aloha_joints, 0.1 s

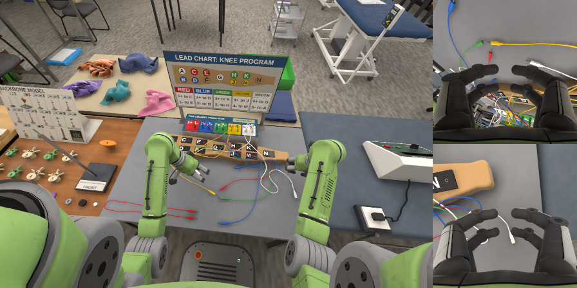R joints 17 -28 67 67 38 -112 120, 491 -314 845, 26 -5 -97, -18 -98 0, 19, tips 18 -18 131, 18 18 131, -18 18 130, -18 -18 131. L joints 4 -20 37 101 87 -145 -52, 411 108 865, 8 -44 -89, 48 80 -35, 19, tips 18 17 131, 18 -18 131, -18 -18 131, -18 17 131. Torso joints 704. Base. Camera 104 8 1540, 57 6 -82, 11 -99 0
[0.069, -0.357, 0.639, 1.770, 1.511, -2.536, -0.905, 0.15, 0.018, 0.017, 0.131, 0.018, -0.018, 0.131, -0.018, -0.018, 0.131, -0.018, 0.017, 0.131, 0.292, -0.480, 1.173, 1.170, 0.662, -1.951, 2.097, 0.15, 0.018, -0.018, 0.131, 0.018, 0.018, 0.131, -0.018, 0.018, 0.130, -0.018, -0.018, 0.131, 0.704, 0.000, 0.000, 0.000]

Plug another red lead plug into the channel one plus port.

[-0.054, -0.364, 0.672, 1.758, 1.505, -2.687, -1.010, 0.15, 0.018, 0.017, 0.130, 0.018, -0.017, 0.131, -0.018, -0.018, 0.131, -0.018, 0.017, 0.131, 0.292, -0.480, 1.173, 1.170, 0.663, -1.951, 2.097, 0.15, 0.018, -0.018, 0.131, 0.018, 0.018, 0.131, -0.018, 0.018, 0.131, -0.018, -0.018, 0.130, 0.704, 0.000, 0.000, 0.000]
